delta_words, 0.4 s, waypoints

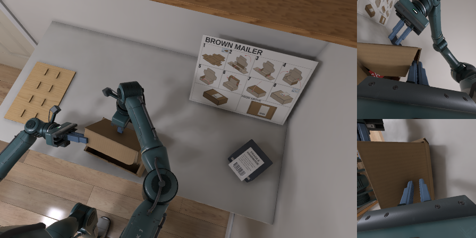R -205 854 292, -29 93 -22, 33 32 89, 16. L -325 830 238, 96 -14 -26, -27 -72 -64, 2. Base. Camera 1792, 0 93 36, 100 0 0

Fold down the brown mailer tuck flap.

R down 1 L left 3 up 16 near 7 tipnear 22 tipleft 10 close 2 B500500500
